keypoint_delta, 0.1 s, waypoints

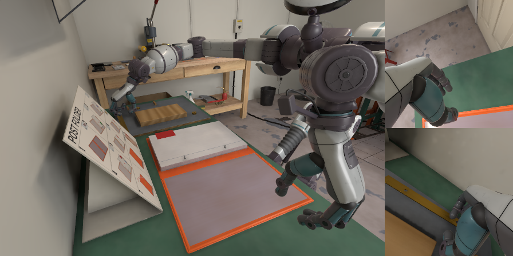R -377 410 977, -1 100 0, -89 -1 -45, 17, tips 25 32 133, 25 85 135, 8 54 93. L 191 325 285, -32 90 31, -55 -44 71, 41, tips 22 -28 153, 30 -88 154, 6 -89 154. Base. Camera 434, -2 46 89, 100 5 0

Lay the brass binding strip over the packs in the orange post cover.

R500477500497499498505499502t500500499i499500500m500500499 L501501500497497503502501497t500500500i500500500m500500500 B500500500
